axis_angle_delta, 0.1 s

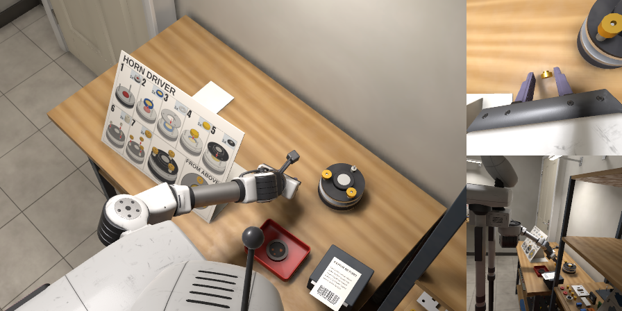R 659 362 845, 59 23 -78, 36 -93 0, 38. Base. Camera 97 -155 2195, 31 42 -85, 79 -62 -1

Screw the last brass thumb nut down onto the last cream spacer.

position: 0.0 0.0 0.1; rotation: 0.40 -0.91 0.00 4.7
base: 0.0 0.0 0.0
